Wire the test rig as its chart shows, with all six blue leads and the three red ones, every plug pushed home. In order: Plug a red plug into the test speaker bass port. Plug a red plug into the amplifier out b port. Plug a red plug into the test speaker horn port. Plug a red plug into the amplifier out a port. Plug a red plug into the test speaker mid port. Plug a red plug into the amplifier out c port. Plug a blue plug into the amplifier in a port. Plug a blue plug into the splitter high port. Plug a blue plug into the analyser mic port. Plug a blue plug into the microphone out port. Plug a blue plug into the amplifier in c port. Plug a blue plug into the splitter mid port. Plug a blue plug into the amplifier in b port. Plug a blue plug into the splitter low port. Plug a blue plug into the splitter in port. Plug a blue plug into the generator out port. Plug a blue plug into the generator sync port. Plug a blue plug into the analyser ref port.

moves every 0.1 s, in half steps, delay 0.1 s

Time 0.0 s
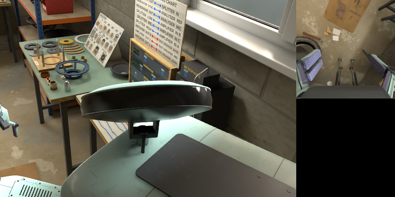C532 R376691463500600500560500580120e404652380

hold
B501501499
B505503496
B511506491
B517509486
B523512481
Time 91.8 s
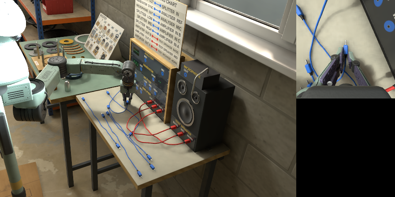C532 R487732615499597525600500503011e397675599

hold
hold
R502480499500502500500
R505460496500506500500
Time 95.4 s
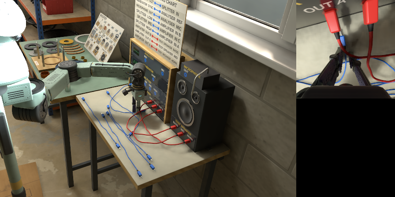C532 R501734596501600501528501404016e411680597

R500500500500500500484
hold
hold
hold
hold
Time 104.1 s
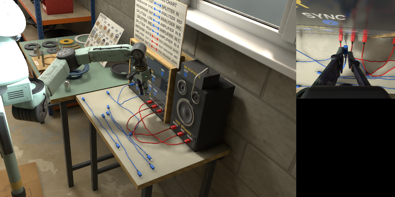C532 R511701593517598511553501415011e413662595

R514514506
hold
hold
R498500501
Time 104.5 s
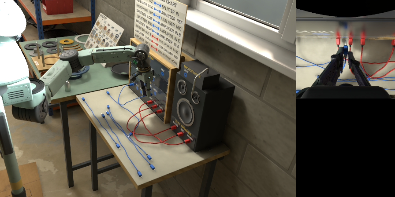C532 R514703593517598511550501414011e415663594

hold
R505500505
R513500509
R518500512
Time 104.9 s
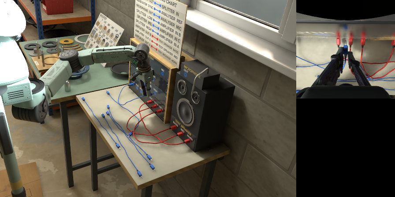C532 R514703594517598511550501414011e415664594

R518502512
R522502512503500495500
R525504514
R518504512
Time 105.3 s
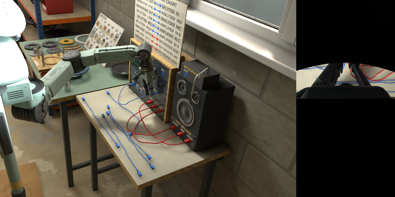C532 R517703596518598511550501414011e419664593

R513504509
R510504506
R510502506
R505502503501500498500e500492500
R498500501500500500500
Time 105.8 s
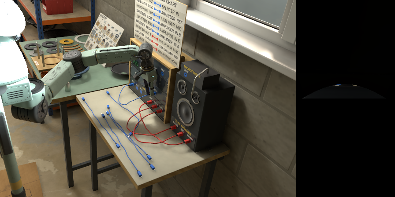C532 R518703596517598511550501414011e420664593

R498500499
hold
hold
R498500499500500500510
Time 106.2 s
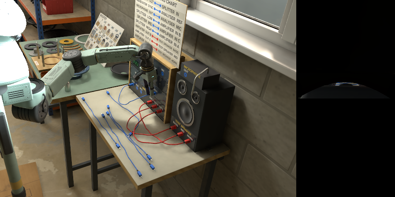C532 R518703596518598511550501414011e419663593

hold
hold
R500500500
hold
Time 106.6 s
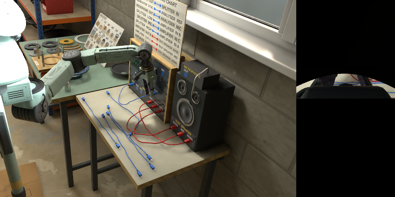C532 R518703596518598511550501414021e419663593

hold
R493492496
R480478489
R464472490500494500500
R451480497500486500500
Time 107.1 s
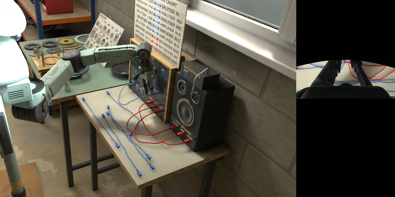C532 R516701595518598511551501414021e418662593

R446496513500476500500
R446512530498466501500e451496510
R449522541498462501500
R452522545500460500500
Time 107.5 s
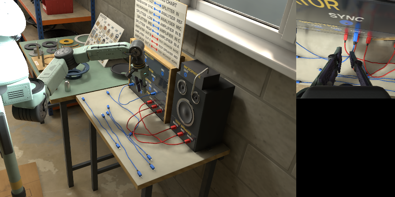C532 R506700597516598514564500423021e408661595

R452520545500460500500
R452520543500460500500
R450520543500460500500e462504505
R450520543500460500500e461500503
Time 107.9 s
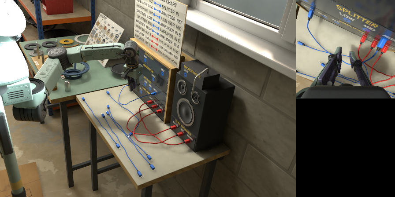C532 R496704607512598518583500445021e400663597

R450520543500460500500e463502502
R450520543500462500500e470506502
R450522543501460502500e471506502
R450522545500460500500e473506501
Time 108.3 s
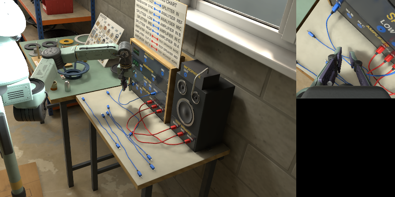C532 R485708615507598520595500470021e392664598

R452524543500460500500e471506500
R452524543500460500500
R452524543500460500500
R454526542500460500500
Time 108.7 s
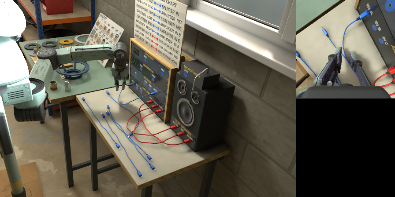C532 R475713625500598521600500499021e386665598

R453528540500460500500
R453530540500462500500e479510500
R457530537500464500500e481508499
R462528534500466500500
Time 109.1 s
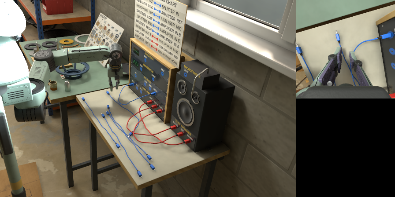C532 R465719633495598520596500528021e381668598

R470522527501474502500
R478514519502480501500
R488508510502488499500
hold
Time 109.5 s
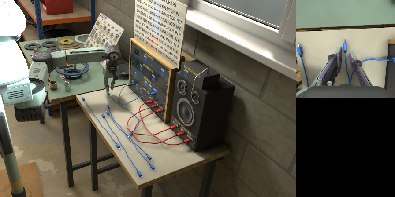C532 R458724639490598519588500547021e379670598

hold
R500500500
hold
R500508500
R502520499
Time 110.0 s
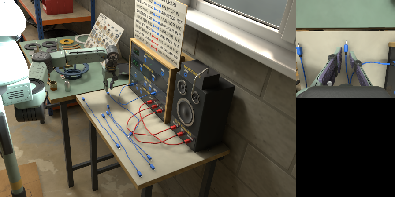C532 R458724640490598519587499549021e379671598

R502528499501502502500
R500528500
R500524500
R500522500e502506501
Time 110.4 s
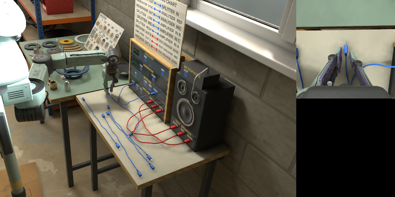C532 R458729640489598519588500548021e379673598

R500516500e500500500
R500508500
hold
hold
